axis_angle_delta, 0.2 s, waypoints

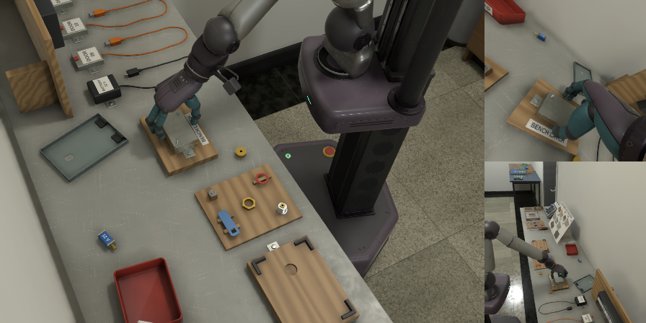R 488 177 50, 0 0 -100, 95 32 0, 66, tips 15 6 124, 24 87 125, 6 88 125, -10 41 66, -22 39 59. Base. Camera 526 983 1013, -14 -58 -80, -99 16 6

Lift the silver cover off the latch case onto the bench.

position: -0.1 0.0 -0.4; rotation: -0.96 0.08 0.26 0.1; gripper: 5.8; thumb: 0.0 0.6 0.1; index: 0.0 -0.5 0.1; middle: 0.0 -0.3 0.0; ring: 0.0 0.0 0.0; little: 0.0 0.0 0.0
base: 0.0 0.0 0.0
